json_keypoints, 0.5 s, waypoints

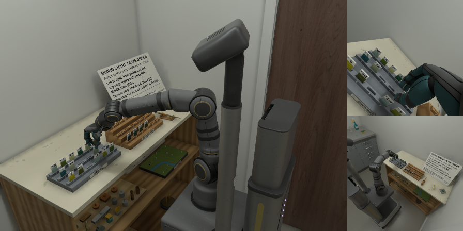R 498 158 920, 12 -1 -99, 99 1 12, 16, tips 13 25 105, 18 54 105, 3 54 105. Base. Camera -280 794 1535, 47 -75 -46, -86 -51 -3
{"arm": {"points": [484.0, 158.7, 1039.3, 479.8, 157.8, 918.0, 515.9, 158.1, 922.2], "thumb": [12.8, 24.6, 104.7], "index": [18.0, 53.6, 104.9], "middle": [3.1, 53.5, 105.0]}, "base": [0.0, 0.0, 0.000]}

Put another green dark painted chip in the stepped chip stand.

{"arm": {"points": [486.3, 237.8, 1014.2, 482.4, 237.8, 892.9, 518.5, 237.9, 897.2], "thumb": [12.8, 24.7, 104.7], "index": [17.9, 53.2, 105.0], "middle": [3.1, 53.4, 105.0]}}
